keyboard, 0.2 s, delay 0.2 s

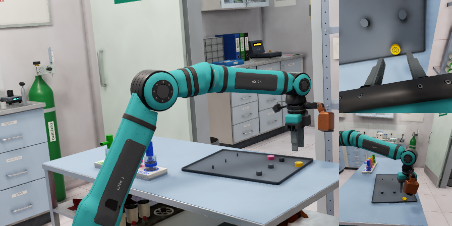R 426 450 1668, 0 100 0, 58 0 82, 48. Camera 530, -1 17 98, 100 8 0

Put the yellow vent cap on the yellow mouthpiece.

> f19
